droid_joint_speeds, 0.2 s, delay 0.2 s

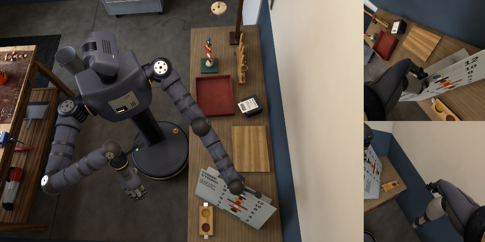R joints 93 31 -67 116 -115 105 -104, 497 -74 1362, 0 0 -100, 100 0 0, 96, tips 15 -12 123, 21 106 124, 4 106 125, -13 107 122, -28 104 102. L joints 67 11 -32 20 23 -94 131, 679 317 1045, 25 -29 -93, 61 -69 38, 0, tips 15 -40 124, 23 -51 125, 6 -53 125, -10 -42 56, -22 -41 51. Torso joints 923. Camera 783 125 2424, -39 7 -92, 43 90 -12

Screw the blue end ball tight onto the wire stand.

[-0.01, 0.01, 0.00, -0.01, 0.00, -0.01, -0.01, 0.00, 0.000, 0.000, 0.000, 0.000, 0.000, 0.000, 0.000, 0.000, 0.000, 0.000, 0.000, 0.000, 0.000, 0.000, 0.000, -0.01, 0.08, 0.03, 0.34, 0.00, -0.30, 0.05, 1.00, 0.000, 0.000, 0.000, 0.000, 0.000, 0.000, 0.000, 0.000, 0.000, 0.000, 0.000, 0.000, 0.000, 0.000, 0.000, 0.000]
